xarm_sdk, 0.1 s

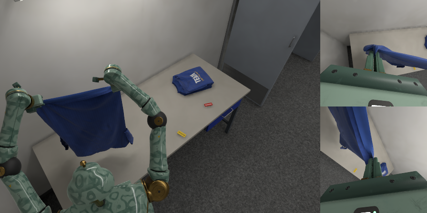R 570 -209 1532, 55 -1 -83, 83 -1 55, 2. L 578 189 1532, 55 -1 -83, -2 -100 0, 4. Base. Camera -288 -160 2342, 60 -21 -77, -36 -93 -3
right.set_servo_cartesian([570.3, -209.1, 1532.1, 146.5, 0.3, 89.2])
right.set_gripper_position(18)
left.set_servo_cartesian([577.5, 189.1, 1532.4, -179.7, -33.6, -1.3])
left.set_gripper_position(33)
base.move(0.0, 0.0, 0.0)

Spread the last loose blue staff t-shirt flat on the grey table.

right.set_servo_cartesian([570.0, -208.3, 1532.5, 146.4, 0.4, 89.2])
right.set_gripper_position(0)
left.set_servo_cartesian([577.3, 190.1, 1532.6, -179.8, -33.6, -1.3])
left.set_gripper_position(0)
base.move(0.0, -0.1, 0.0)
